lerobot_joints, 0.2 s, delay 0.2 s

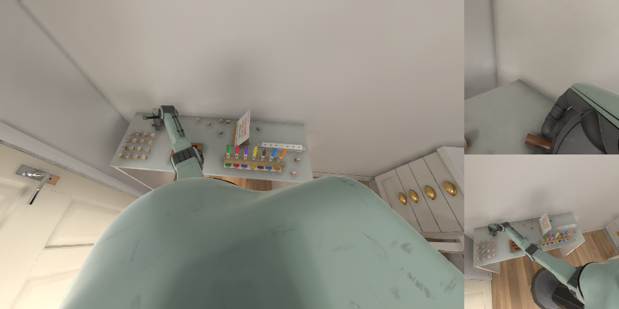R joints 6 42 45 24 -46 5, 865 29 2, 12 45 -89, 98 -22 3, 11, tips 22 35 129, 23 78 130, 8 52 89, -13 48 79. Torso joints 664. Base. Head -33 62. Camera 84 -35 775, 39 -25 -88, -54 -84 0
{"j1.pos": 5.7, "j2.pos": 41.7, "j3.pos": 44.9, "j4.pos": 24.2, "j5.pos": -45.6, "j6.pos": 5.3, "grip.pos": 10, "thumb_x.pos": 22.3, "thumb_y.pos": 34.7, "thumb_z.pos": 128.8, "index_x.pos": 23.4, "index_y.pos": 78.1, "index_z.pos": 130.4, "middle_x.pos": 8.0, "middle_y.pos": 52.2, "middle_z.pos": 89.4, "ring_x.pos": -13.4, "ring_y.pos": 48.2, "ring_z.pos": 79.5, "t1.pos": 664.5, "forward.pos": 0.0, "left.pos": 0.0, "turn_left.pos": 0.0, "pan.pos": -33.0, "tilt.pos": 62.1}

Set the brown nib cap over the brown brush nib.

{"j1.pos": 5.7, "j2.pos": 41.9, "j3.pos": 43.8, "j4.pos": 24.4, "j5.pos": -44.8, "j6.pos": 4.8, "grip.pos": 11, "thumb_x.pos": 22.3, "thumb_y.pos": 34.2, "thumb_z.pos": 128.3, "index_x.pos": 23.4, "index_y.pos": 78.0, "index_z.pos": 130.3, "middle_x.pos": 8.0, "middle_y.pos": 52.4, "middle_z.pos": 88.8, "ring_x.pos": -13.4, "ring_y.pos": 48.6, "ring_z.pos": 79.1, "t1.pos": 664.4, "forward.pos": 0.0, "left.pos": 0.0, "turn_left.pos": 0.0, "pan.pos": -33.0, "tilt.pos": 62.1}
